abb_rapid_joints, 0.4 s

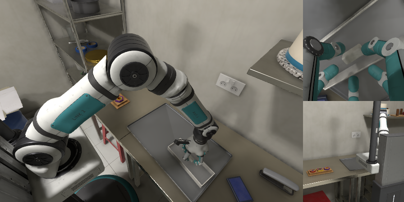R joints 28 44 99 0 37 -23, 543 -260 882, 0 0 -100, 100 -9 0, 50, tips 0 -33 147, 31 -10 146, 19 26 146, -19 27 146, -31 -10 146. Torso joints 737. Base. Camera 140 -377 1595, 49 54 -69, 76 -65 3
MoveAbsJ [28.4,43.7,99.0,0.2,37.3,-23.3], vmax, fine, tool0;
g_MoveTo 49.7;
Set_thumb [0.0,-33.2,146.7];
Set_index [30.9,-9.9,146.4];
Set_middle [18.9,26.3,146.3];
Set_ring [-19.2,26.7,146.2];
Set_little [-31.2,-10.2,146.3];
Set_torso [736.9];
Set_base [0.0,0.0,0.0];

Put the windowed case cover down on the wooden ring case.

MoveAbsJ [28.2,43.6,99.2,0.2,37.2,-23.0], vmax, fine, tool0;
g_MoveTo 50.1;
Set_thumb [0.0,-32.8,146.2];
Set_index [31.8,-10.1,146.6];
Set_middle [19.1,26.6,146.4];
Set_ring [-19.3,27.0,146.3];
Set_little [-31.7,-10.7,146.5];
